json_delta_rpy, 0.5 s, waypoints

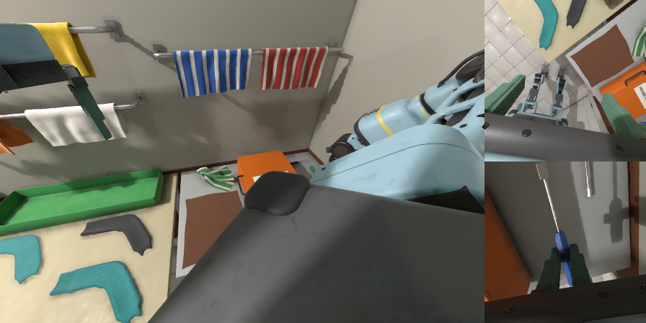R 95 -637 877, -5 -7 -100, -67 -74 9, 15. L 423 -61 1269, 2 0 -100, 0 -100 0, 110. Base. Head -54 40. Camera 128 -69 1389, 45 -62 -64, -81 -58 0

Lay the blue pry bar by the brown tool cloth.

{"right": {"position": {"x": -3.5, "y": 0.7, "z": 16.0}, "rotation": {"roll": 0.1, "pitch": 1.0, "yaw": 0.0}, "grip": 0.00}, "left": {"position": {"x": 4.1, "y": 0.2, "z": 8.7}, "rotation": {"roll": -0.1, "pitch": 1.1, "yaw": 0.1}}, "base": {"forward": -0.2, "left": 0.1, "turn_left": 0.0}}
